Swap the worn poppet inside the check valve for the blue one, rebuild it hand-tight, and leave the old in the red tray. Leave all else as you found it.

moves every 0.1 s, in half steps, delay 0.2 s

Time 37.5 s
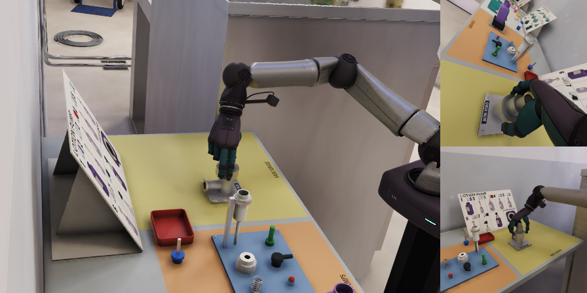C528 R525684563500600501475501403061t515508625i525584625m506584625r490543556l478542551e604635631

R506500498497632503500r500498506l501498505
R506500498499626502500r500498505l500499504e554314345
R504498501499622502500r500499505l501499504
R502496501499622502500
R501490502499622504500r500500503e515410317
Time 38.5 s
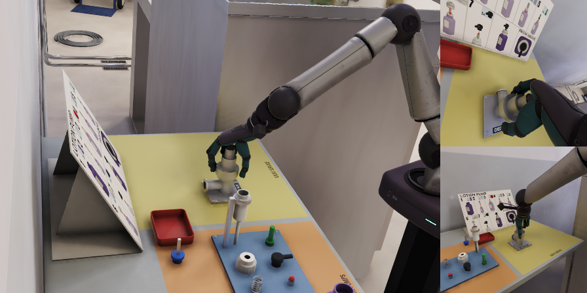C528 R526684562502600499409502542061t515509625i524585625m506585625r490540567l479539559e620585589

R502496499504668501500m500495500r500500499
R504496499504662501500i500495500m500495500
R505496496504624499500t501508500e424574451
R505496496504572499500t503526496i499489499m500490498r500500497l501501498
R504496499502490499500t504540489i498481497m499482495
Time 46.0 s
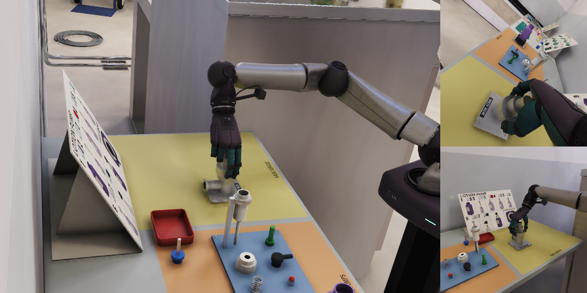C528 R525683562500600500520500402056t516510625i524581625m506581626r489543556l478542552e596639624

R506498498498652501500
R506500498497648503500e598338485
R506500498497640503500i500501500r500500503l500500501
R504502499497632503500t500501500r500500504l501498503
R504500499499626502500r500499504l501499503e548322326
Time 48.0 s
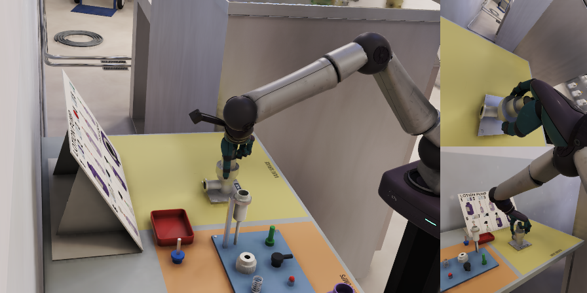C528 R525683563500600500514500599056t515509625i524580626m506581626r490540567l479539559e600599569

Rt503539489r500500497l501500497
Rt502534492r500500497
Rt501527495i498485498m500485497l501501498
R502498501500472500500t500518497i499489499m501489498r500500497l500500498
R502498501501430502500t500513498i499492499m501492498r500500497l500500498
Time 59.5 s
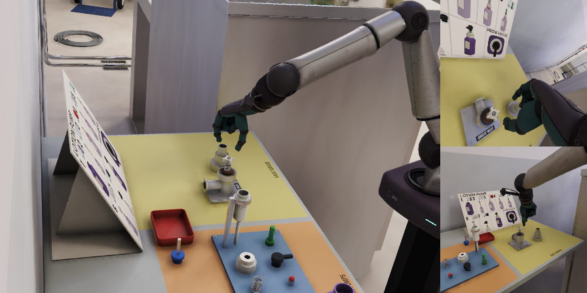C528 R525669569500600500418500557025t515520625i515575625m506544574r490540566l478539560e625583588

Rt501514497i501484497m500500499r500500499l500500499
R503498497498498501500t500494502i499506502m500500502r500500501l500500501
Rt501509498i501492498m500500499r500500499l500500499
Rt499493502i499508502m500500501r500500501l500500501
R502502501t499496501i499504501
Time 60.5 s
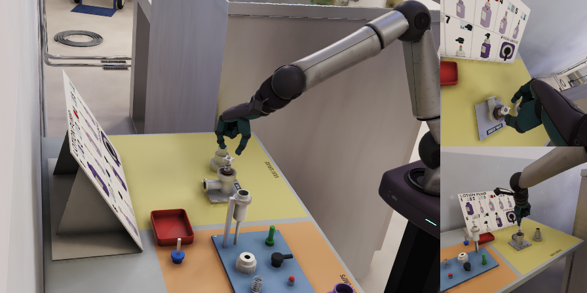C528 R526669562500600500413500549016t515525624i515569625m506543574r490540566l479539560e625583587

R502518501
hold
Rt500505500i500496500
hold
Ri500495500
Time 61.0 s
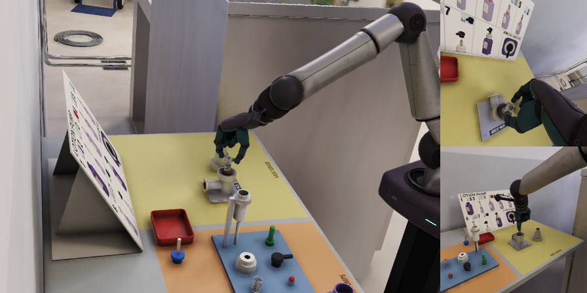C528 R526675562500600500413500549017t515525624i515569625m506543574r490540566l479539560e622584587

Rt500504500i500495500
Rt500504500i500495500
Ri500495500
Rt500501499i500497499
Rt501505498i501493498m500500498r500500498l500500499
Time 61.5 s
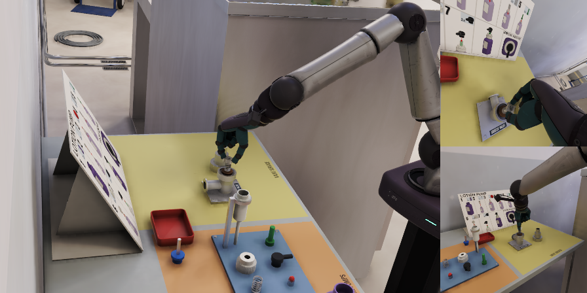C528 R526675562500600500413500549008t515531625i515563626m506543574r490540566l479539560e622584587

Rt501508497i502491497m500500497r500500497l501500497
Rt501509498i501493498
Ri501492498m500500497r500500497
Rt501507499i501494498m500500497r500500497l501500497
Rt500504499i500496499m500500497
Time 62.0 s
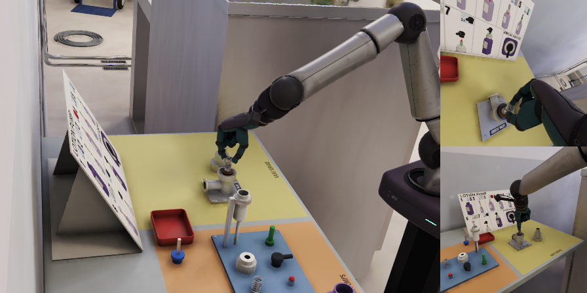C528 R526675562500600500413500549007t515531624i516561625m506544571r490540563l479539557e622584587

Rm500500497r500501497l500501498
hold
R502496499r499501499
R502480499
R505466503500502500500
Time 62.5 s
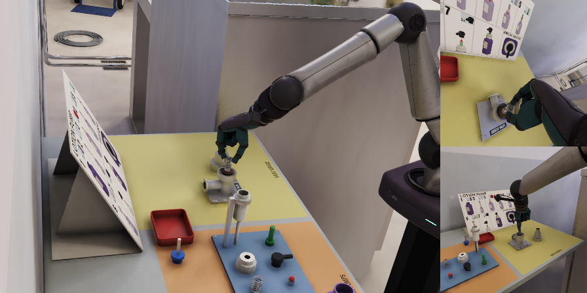C528 R526675562500600500413500549007t515531624i515562625m507544567r490541560l479540554e622584587

R528466519500514500500e529484500
R553482539500528500500e543478496
R576516555500540500500e543478492
R583552559500548500500e530486487
R581584558500552500500e503498489
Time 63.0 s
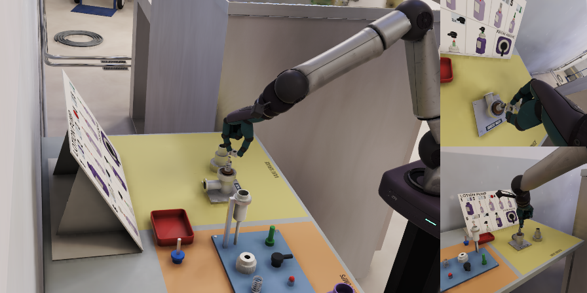C528 R530671565500600500417500556007t515531624i515562626m507544567r490541560l479540554e626582587

R571602551500552500500e477510492
R555610539502548499500e450522493
R537610527502542499500e434532494
R521592515502530499500
R510568507t500503499i500497499m500500501r500500501
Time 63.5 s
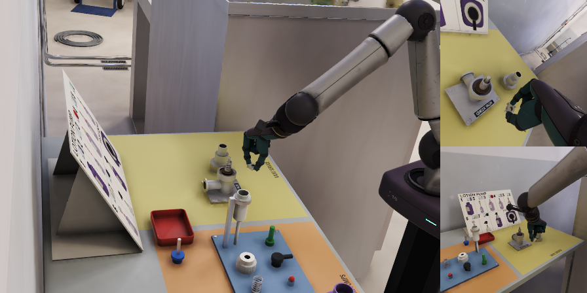C528 R544688575500600500440500580007t515531624i515562626m507544567r490541560l479540554e627581585

R505540503500508500500t500501500i500499500m500500501r500500501
Rt500499500i500501500m500500499r500500499
Rt500497500i500503500m500500499r500500499
Rt500495500i500505500
Rt500494500i499507500m500500502r500500502l500500502
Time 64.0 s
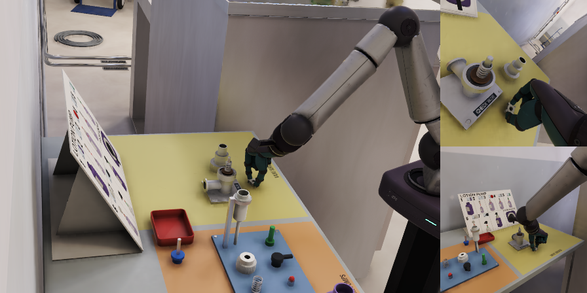C528 R545699577500600500449500586009t515529624i515563626m507544567r490541560l479540554e618586584

Rt500497500m500501504r500500503l500500503
Ri500502500r500500504
R502494499t500501500i500499500m499501503r500501503
R502476499500498500500m499500502r500500502l500500502
R500452500500494500500r500500502
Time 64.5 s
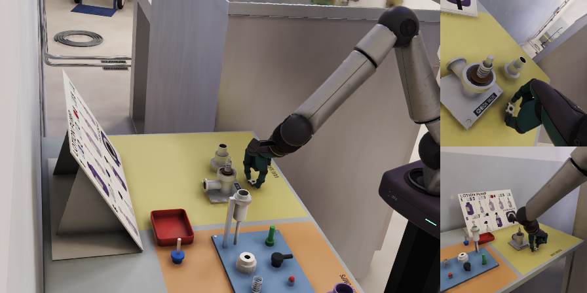C528 R545699577500600500449500586018t515524624i515570626m507545571r490541563l479540557e618586584

R492420494500486500500m500500502
R481396485500478500500m500500502e559470504
R461384472500470500500r500499501l501499501e549476505
R442384458500466500500m500499501e529486506
R426398446500464500500e501500504
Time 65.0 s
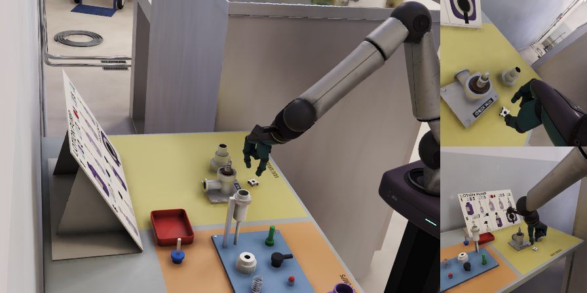C528 R543687575500600500443500582016t515525624i515569626m506544573r490541565l478540559e624582584

R419416442500464500500e478510504
R425442447500466500500
R440462457498468501500
R461480474
R482488487499488502500
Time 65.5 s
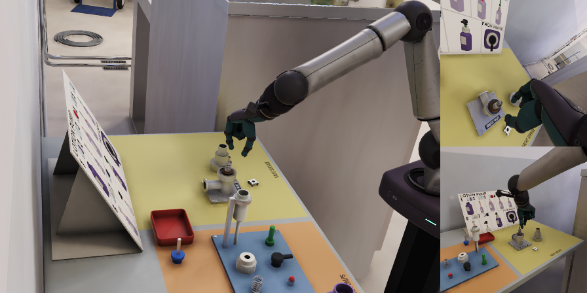C528 R529670565501600501425500566016t515525624i515569626m506543574r490540566l479539560e625582585

R495494495
hold
hold
hold
hold
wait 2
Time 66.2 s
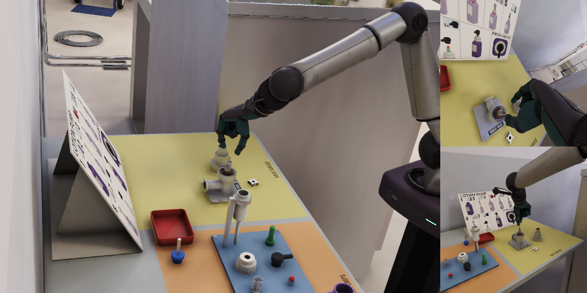C528 R525668563500600500421500561016t515525624i515569626m506543574r490540566l479539560e623583585

R501500502
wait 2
R502522501t500501500i500499500
R504544501
R504560499
R504560499
R504542501
R504524501
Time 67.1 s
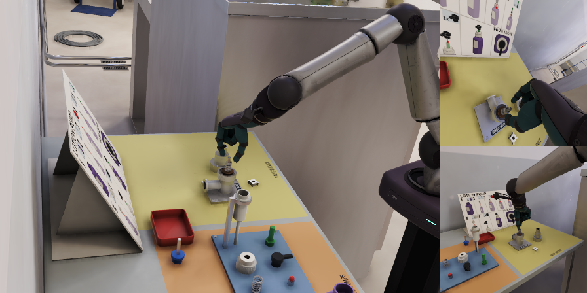C528 R525673563500600500421500561015t515526624i515568626m506543574r490540566l479539560e621584585

hold
Rt500504500i500494500
hold
Rt500504500i500493499
Rt500504500i501493499
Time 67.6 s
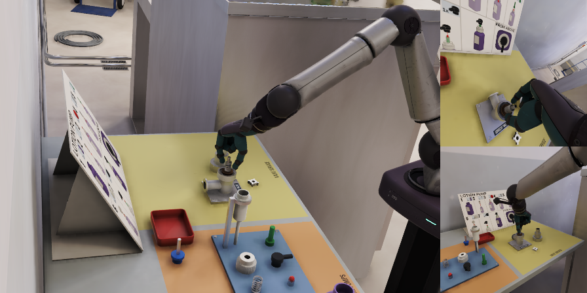C528 R526679563500600500421500561012t515528624i515566626m506543574r490540566l479539560e619585585

Ri501494500
Rt500504500
Rt500502499i500498499
Rt501506498i501494497m500500498r500501498l500501498
Rt501508498i501492497m500500497r500500497l501500497
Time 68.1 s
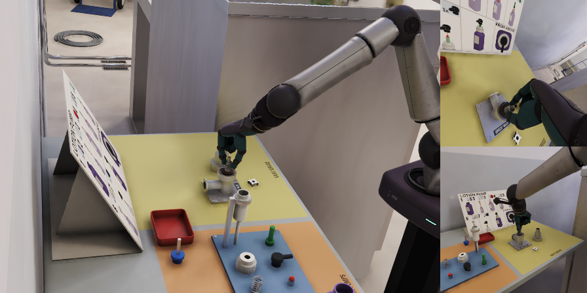C528 R526679563500600500421500561005t515531625i516560626m506543574r490540566l479539560e619585585

Rt501509498
Rm500500497r500500497l501500497
Ri501492497m500500497r500500497
Rm500500497l500500498
Rm500500497r500500497l500500498
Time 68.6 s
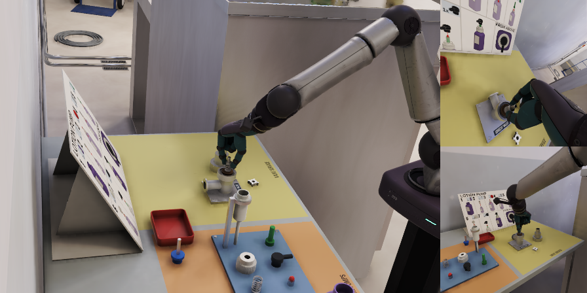C528 R526679563500600500421500561004t515533624i516559625m506544570r490540562l479539556e619585585

hold
R500496500m500500497r500501497l500501498
R500480500e504500507
R499458498m500500497r500501498l500501498
R497430490500498500500
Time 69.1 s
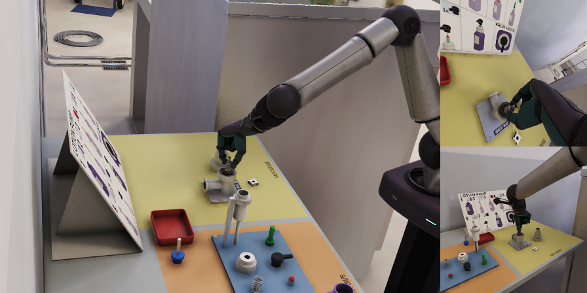C528 R526679563500600500421500561004t515532624i516559625m506544566r490540559l479540553e619585585

R493414475500496500500
R479430440500490500500m500501498r499501499l500501499
R466458404500486500500e460520476
R455488378500482500500e434538465
R452506366500480500500r500502499e423548455
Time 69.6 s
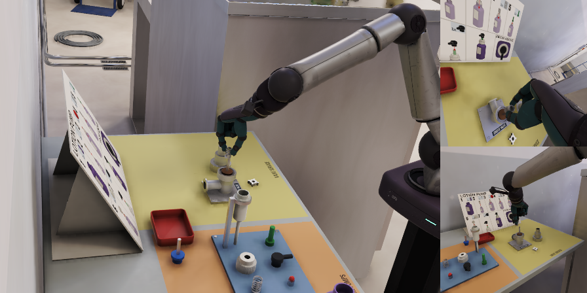C528 R523666557500600500419500558004t515532624i516559625m506544563r490541557l478541551e621584584

R450514362500480500500e422554445
R450520360500478500500e422558439
R450522360500478500500e426562431
R450526360500478500500e429568427
R450528362499478502500e436574421
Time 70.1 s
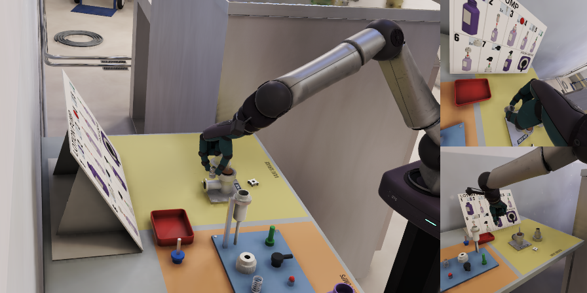C528 R513668531500600500412500547004t515532624i516559625m506545562r490543556l478541551e608593576

R451528364499478502500e440580415
R452528366499478502500
R454528374501478502500
R463524392501480502500
R473520418500482500500
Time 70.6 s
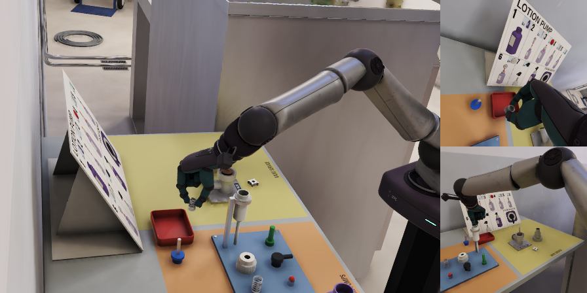C528 R504673507500600500406500535004t515532624i516559625m506545562r490543556l478541551e595607560

R484512452
R492504477
hold
R500498500499498502500
hold
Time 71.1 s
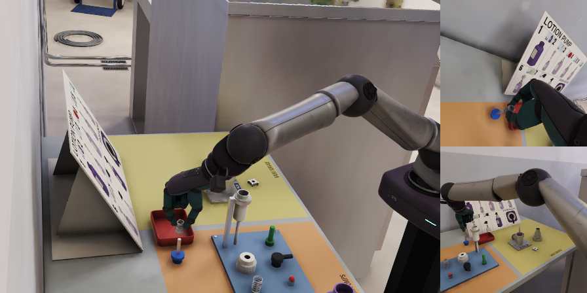C528 R498677491501600501403500524004t515532624i516559625m506545562r490543556l478541551e590618548

hold
hold
R504510501
R508518498
R510518497
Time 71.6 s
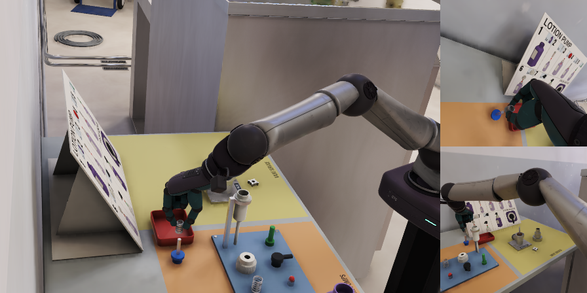C528 R498677491500600500403500524004t515532624i516559625m506545562r490543556l478541551e591618548

R508512500
R504510501
R502512501
R501522502
R502530501
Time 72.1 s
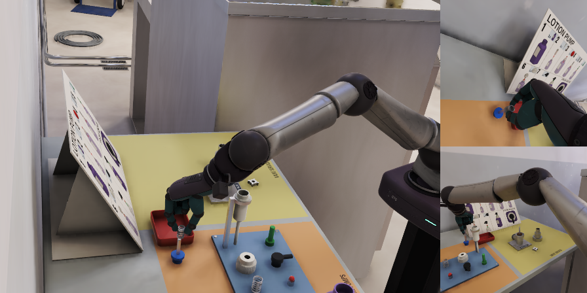C528 R499680490500600500403500524004t515532624i516559625m506545562r490543556l478541551e591618549

R502538501
R501540502
R501542502e488522501
R501538502t500506498i501494498
R502526501t500502500i500498500
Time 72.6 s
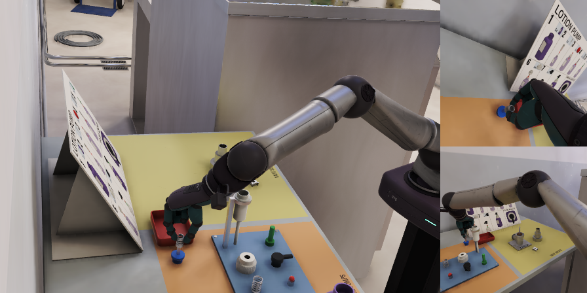C528 R499686490500600500403500524004t515532624i516559625m506545562r490543556l478541551e590619548

R502514501t500499500i500501500
Rt500497500i500503500
Rt500495500i500505500
Rt500494500i499507500m500499505r500498504l500500503
Rt500497500m500499504r500499503l500499503
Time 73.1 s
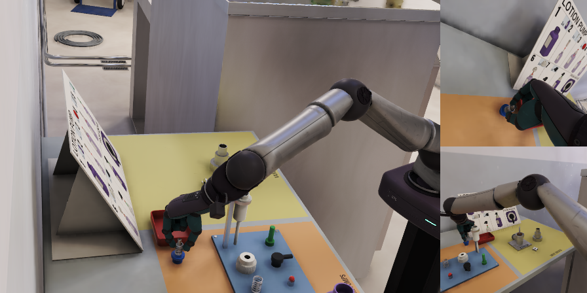C528 R499691490500600500403500524007t515531624i516560625m506545562r490543556l478541551e588622549

Rm500499508r500498507l501498506
R501494502m500500504r500499504l500499504
R501476502r500500504l500500503
R503454503m500500502r500500502l500500502
R510426520500504500500m500500502r500500502
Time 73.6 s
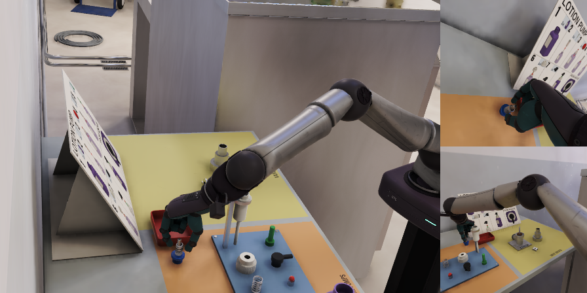C528 R499691490500600500403500524014t515526624i515568625m507543570r490541562l478540557e588622549

R518412541500508500500i500499500m500500504r500499503l501499502
R528414575500512500500t501505499i501495499r500499501
R538430604500516500500t500503500i500496500r500499501e534420576
R544448625500518500500t500504499i500496499e540418589
R548462634499520498500t500500501i500500501r500500501e547422591
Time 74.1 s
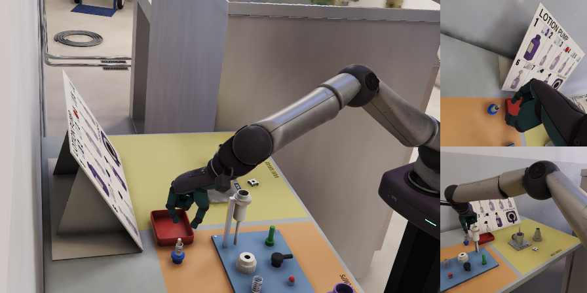C528 R502677497499600500404500528011t515528624i515565625m507543573r490540565l479539559e592614553

R549472636499520498500t500503499i500497499r500501500e553428585
R551478637499522498500t500498500i500502500r500500501e557434577
R552482639502522499500t500499500i500501500e562438572
R552486639502522499500i500502501e564442565
R552488639502522499500e567448560
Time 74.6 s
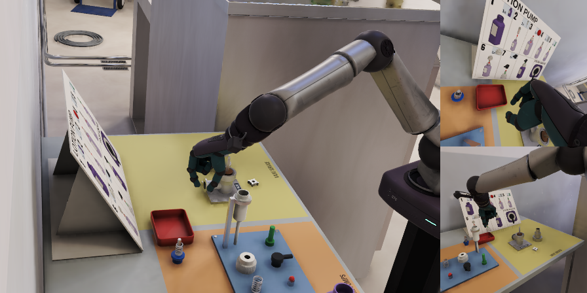C528 R510671520500600499408500539007t515531624i515563625m507543574r490540566l479539559e601598570

R552490639499522498500
R551492635499520498500
R549494628500520500500
R541496607502518499500
R532498582502518499500
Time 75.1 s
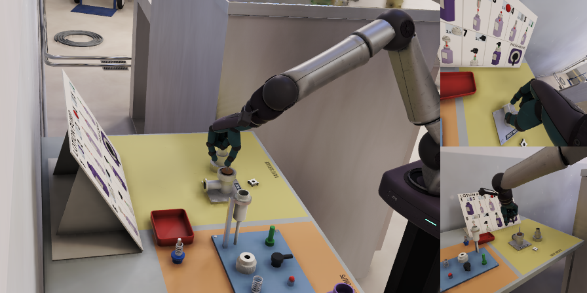C528 R520668550500600500415500553010t515529624i515565626m507543574r490540567l479539559e615588582

R521498552
hold
hold
hold
hold
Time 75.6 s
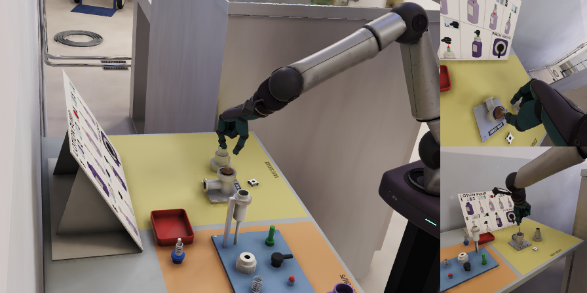C528 R525668563500600500420500561010t515529624i515565626m507543574r490540567l479539559e623583585

R502514499t500501500i500498499
R502530499t500505499i500494498m500500499r500500498e485510506
R501544498t500500501i500499500m500500501r500500499
R502544499t500503499i500497499m499500500
R502530499t501506499i501494499m500500497r500500497l500500498
Rt500499500i500501501m500500501r500500501l500500501
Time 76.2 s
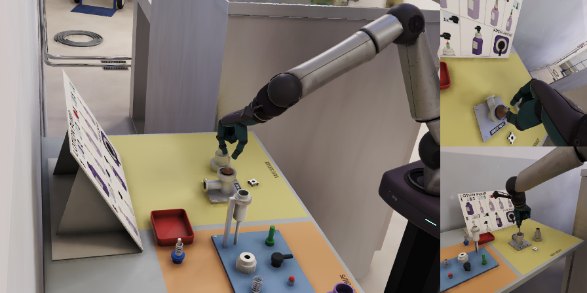C528 R525673563500600501421500561007t515531624i516562625m507543574r490540565l479539559e621584585

Rm500500501l500500501
Rt499501501i500499501
Ri500495500
Rt500505500
Rt500505500i500495500
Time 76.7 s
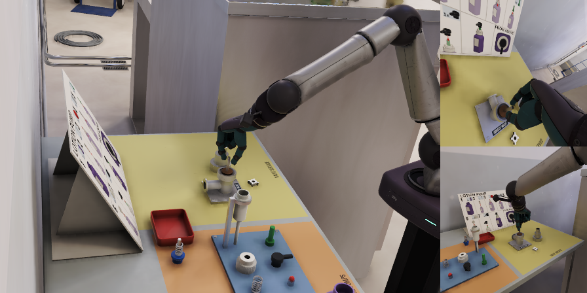C528 R525676562500600500420500561005t515532624i516560626m506543574r490540566l479539560e620585585

Rt500505500i501495500
Rt500501500i500499500
Rt501504498i501495498m500500499r500500499l500500499
Rt501508497i502491496m500500497r500500497l501500497
hold
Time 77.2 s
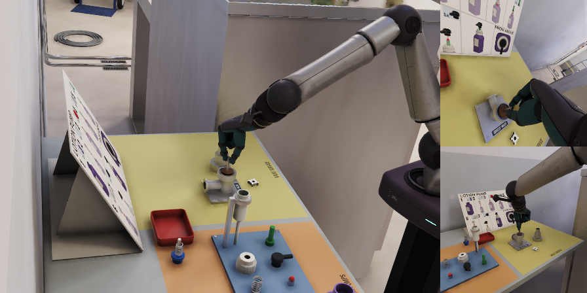C528 R525676562500600500420500561000t515536625i516556626m506543574r490540566l479539560e620585585

Rt500509497i501491497m500500497r500500497
Rt501509497m500500497r500500497l501500497
Rm500500497r500500497
Rm500500497r500500497
Rm500500497r500500497l500500498
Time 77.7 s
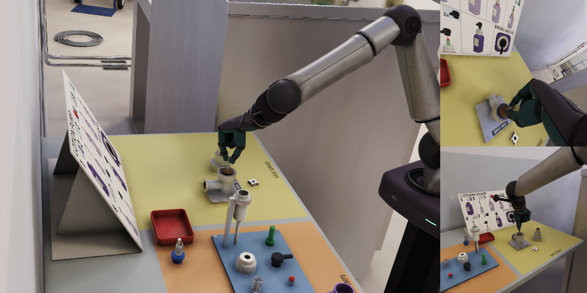C528 R525676562500600500420500561000t515537624i516555625m506544570r490540562l479539556e620585585

hold
R502496501m500500497r500501497l500501498
R502482501
R499464496m500500497
R487450477498496501500m500501498r499501499l500501499
R469448451500492500500
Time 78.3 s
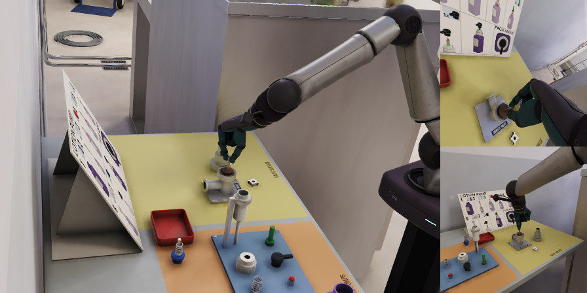C528 R525675562500600500420500561000t515537624i516555625m506544565r491540558l479540552e620585585

R450464421500488500500
R436486400500486500500r500501499l500501499e429542470
R428504387500484500500e417556463
R425514384500482500500
R425520382500482500500m500500499r500502499
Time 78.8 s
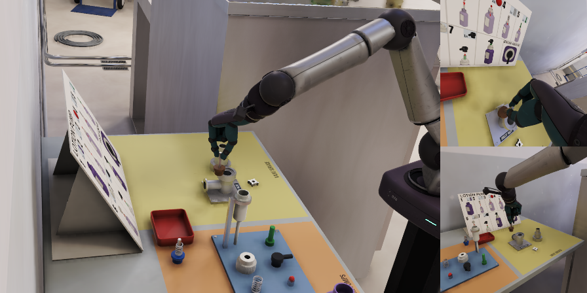C528 R517668550500600500417500556000t515537624i516555625m506545563r490541556l478541551e615587582

R425524384500480500500
R428526385499480502500
R431528391499482502500e433580432
R443522410499482502500e446572443
R458518431499484502500
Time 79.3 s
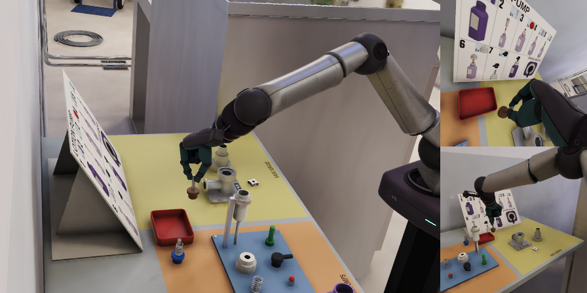C528 R502672527501600500410501545000t515537624i516555625m506545563r490543555l478542551e599601571

R474510460
hold
hold
hold
hold
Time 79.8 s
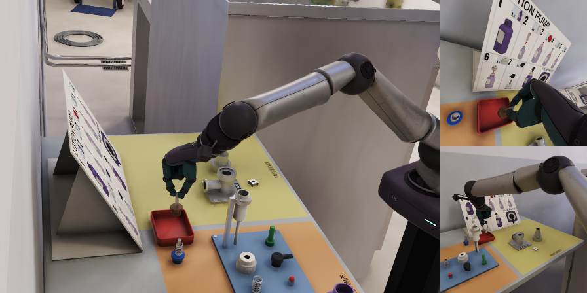C528 R495675516500600500407500537000t515537624i516555625m506545563r490543555l478542551e592611563

R499514498
R497530497
R497548497
R498558499
R500552500
R501540502t501506499i501493498
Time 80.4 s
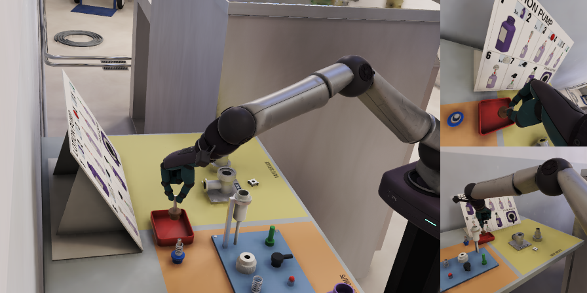C528 R494679516500600500407500537000t515537624i516555625m506545563r490543555l478542551e591613562

R502524501t500502499i500498499
Rt500499500i500501500
Rt500497500i500503500
Rt500495500i499505500
Rt500492500i499509500m500499505r500498504l500498504
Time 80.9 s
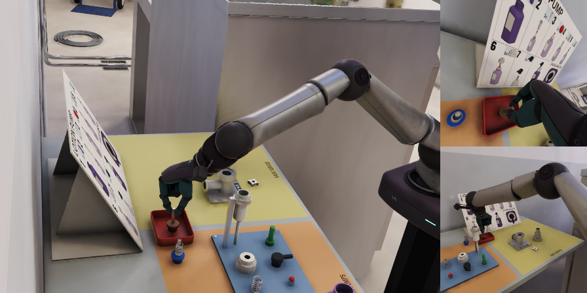C528 R494687516500600500407500537000t515536624i516556626m506545563r490543555l478542551e589615562

Rt500495500i499507500m500499504l500499503
Rt500498500m500499508r500498507l501498506
R502494501i500501500m500500505
R502474499r500500503l500500503
R503452495500498500500m500500502r500500502l500500502
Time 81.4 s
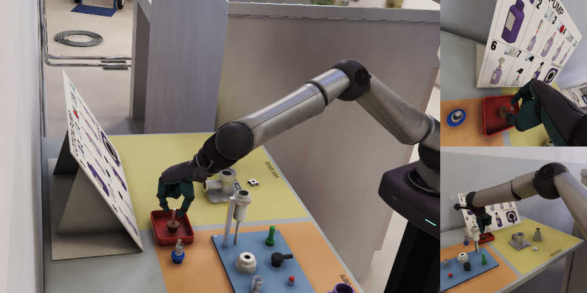C528 R494687516500600500407500537010t515529624i515564626m506544567r490541560l478540554e589615562

R508442462500494500500m500500502r500500502l500500502e503498482
R516446425500490500500m500500502e502506462
R525468391500486500500m500500502r500500502e500518442
R528490378500484500500m500500502r500499501l500500501e499528430
R527504388500482500500r500499501
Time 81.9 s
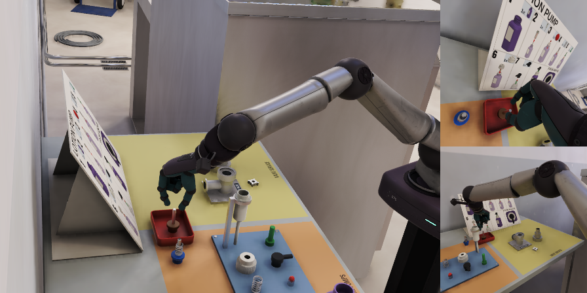C528 R495679511500600500406500535010t515529624i515565626m507543572r490541565l479539559e590614560

R521506413500484500500
R514506446500488500500
hold
hold
hold
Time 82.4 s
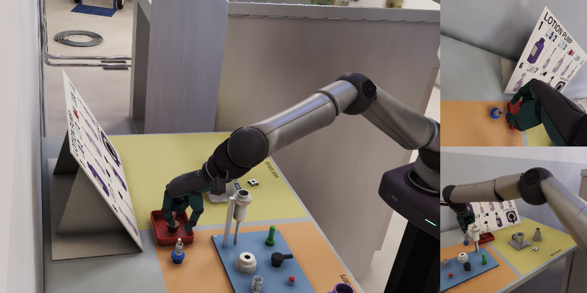C528 R499679491500600500403500525010t515529624i515565626m507543574r490540566l478539560e590618549

hold
R502514501t500501500i500498500
R502530501t501505499i501494499m500500499r500500499l500500499
R501542504t500501500i500499500m499500500r499500500l501500500
R501542502
R501530502m500500501r500500501
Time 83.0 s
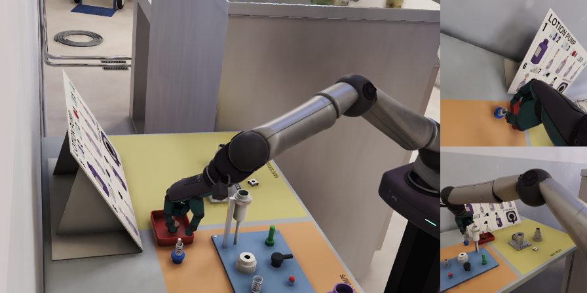C528 R499681490500600500403500523008t515531624i516563626m507543574r490540566l478539560e590619548

R502516501
hold
Rt500505500i500495500
hold
Ri500494500
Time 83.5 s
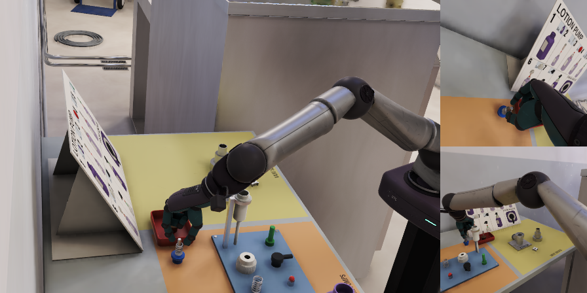C528 R499687490500600500403500523008t515531624i516563626m506543574r490540566l479539560e589620548

Rt500504500i501494500
Rt500504500i501494500
Rt500504500
Rt500503499i500495498m500500499r500500499
Rt500507497i501491496m500500497r500500497l500500498
